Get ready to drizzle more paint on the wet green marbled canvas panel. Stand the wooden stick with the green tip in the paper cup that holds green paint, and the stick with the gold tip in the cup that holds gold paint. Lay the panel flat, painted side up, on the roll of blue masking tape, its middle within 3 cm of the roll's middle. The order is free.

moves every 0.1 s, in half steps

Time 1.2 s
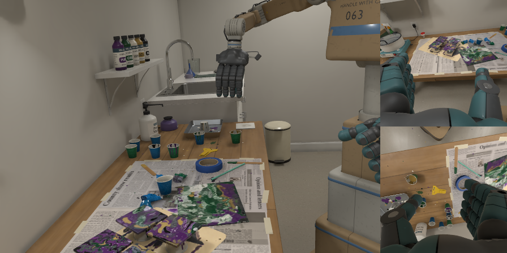C516 R538567607488599492462488408098t500433681i543558683m514558683r486558683l457558683e588488683 L584567418410542511516509598156t500597680i543407683m514407683r486407683l457407683e711544459

R488528495490558502500t500511500i500488500m500488500r500488500l500488500
R490530496492558502500t500511500i500488500m500488500r500488500l500488500
R492530496492558500500t500511500i500488500m500488500r500488500l500488500
R496532494490558500500t500511500i500488500m500488500r500488500l500488500
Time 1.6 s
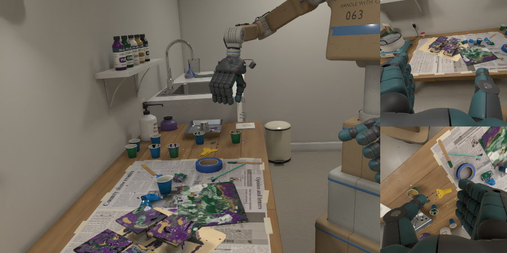C516 R535573606485598491430483431076t500443681i543545684m514545684r486545684l457545684e593504680 L584567418410542511516509598156t500597680i543407683m514407683r486407683l457407683e711544459

R496532492490558500500t500511500i500488500m500488500r500488500l500488500
R498532492492558498500t500512500i500488500m500488500r500488500l500488500
R500532490492558498500t500512500i500488500m500488500r500488500l500488500
R505534488492560498500t500512500i500489500m500489500r500489500l500489500
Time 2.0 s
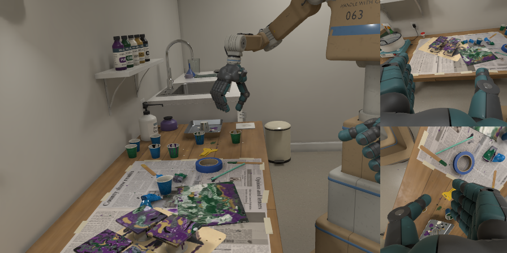C516 R534582604483598492405481476047t500456681i543529684m514529684r486529684l457529684e597517675 L584567418410542511516509598156t500597680i543407683m514407683r486407683l457407683e711544459

R507536486490560496500t500512500i500495500m500495500r500495500l500495500
R509534486492558496500t500513500i500496500m500496500r500496500l500496500
R509534484492558496500t500513500
R513534483492558496500t500503499i500497500m500497500r500497500l500497500
